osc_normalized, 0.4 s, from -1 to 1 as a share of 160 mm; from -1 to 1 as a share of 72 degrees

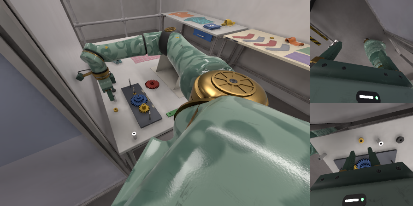R 496 -332 974, 0 -1 -100, 85 -53 0, 38. L 410 389 1099, 0 -1 -100, 0 -100 1, 110. Base. Head -62 48. Camera 100 -70 1383, 31 -59 -74, -88 -47 0

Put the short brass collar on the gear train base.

[0.006, 0.014, -0.338, 0.000, 0.003, -0.028, 0.31, 0.000, 0.000, 0.000, 0.000, 0.000, 0.000, -1.00, 0.000, 0.000, 0.000, 0.000, 0.000]
